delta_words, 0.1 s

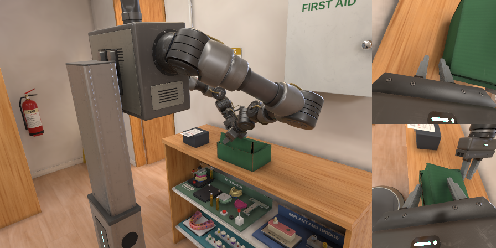R 186 455 1155, -23 65 73, 72 -39 58, 64. L 277 509 1285, 43 79 -44, -72 0 -69, 26. Base. Camera 582, -2 31 95, 100 7 0

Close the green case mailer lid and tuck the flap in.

R left 4 down 8 near 3 tipnear 9 tipleft 11 close 1 L right 0 B500500500
